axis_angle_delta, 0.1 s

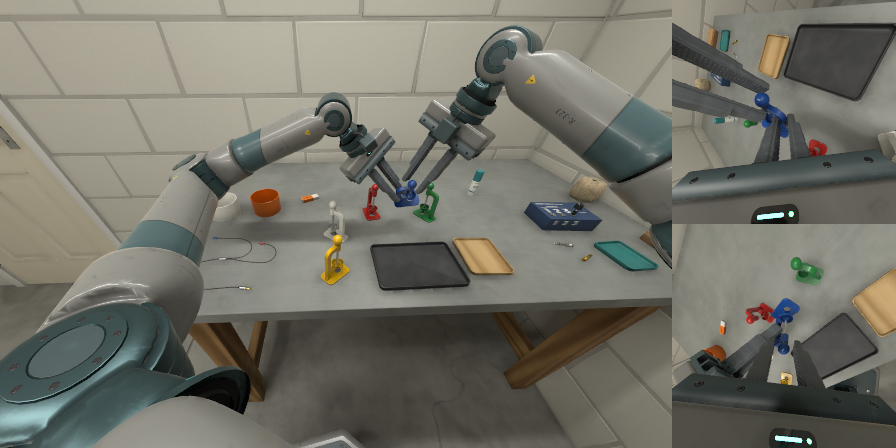R 636 152 1027, 2 36 -93, -29 -89 -35, 34. L 647 190 975, 39 -52 -76, -76 29 -59, 14. Camera 128 49 1286, 65 42 -63, 54 -84 0

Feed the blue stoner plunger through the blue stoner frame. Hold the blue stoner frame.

right position: 0.0 0.0 0.0; rotation: 0.74 -0.67 -0.02 0.2; gripper: 3.4
left position: 0.0 0.0 0.0; rotation: -0.46 -0.85 -0.24 0.1; gripper: 0.0
